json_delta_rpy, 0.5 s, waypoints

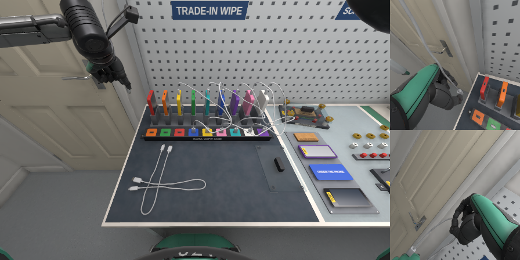R 536 244 526, 43 38 -82, 63 53 57, 0, tips 17 39 107, 19 52 108, 7 44 64, -10 42 57, -22 41 52. L 543 231 247, 23 -15 -96, -65 -76 -3, 12, tips 15 -28 124, 15 -66 125, 6 -44 74, -10 -40 66, -21 -39 60. Base. Head 0 43. Camera 118 0 490, 67 0 -74, 0 -100 0

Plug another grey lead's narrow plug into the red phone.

{"right": {"position": {"x": -0.4, "y": 0.0, "z": -0.1}, "rotation": {"roll": -0.4, "pitch": 0.6, "yaw": 0.4}, "thumb": {"thumb_x": 0.8, "thumb_y": 4.5, "thumb_z": -2.5}, "index": {"index_x": 0.9, "index_y": -4.5, "index_z": -2.5}, "middle": {"middle_x": 0.0, "middle_y": 0.0, "middle_z": -0.1}, "ring": {"ring_x": -0.2, "ring_y": -0.2, "ring_z": 0.2}, "little": {"little_x": 0.7, "little_y": -0.9, "little_z": 0.7}}, "left": {"position": {"x": 0.5, "y": -0.6, "z": 0.0}, "rotation": {"roll": -0.1, "pitch": 0.1, "yaw": -0.3}, "grip": 0.03, "thumb": {"thumb_x": 0.0, "thumb_y": -6.5, "thumb_z": -0.2}, "index": {"index_x": 0.6, "index_y": 7.5, "index_z": 0.0}, "middle": {"middle_x": 0.1, "middle_y": -0.1, "middle_z": -0.7}, "ring": {"ring_x": -0.1, "ring_y": -0.3, "ring_z": -1.0}, "little": {"little_x": 0.2, "little_y": 0.0, "little_z": 0.1}}, "base": {"forward": 0.0, "left": -0.5, "turn_left": 0.0}, "head": {"pan": 0.6, "tilt": -0.6}}
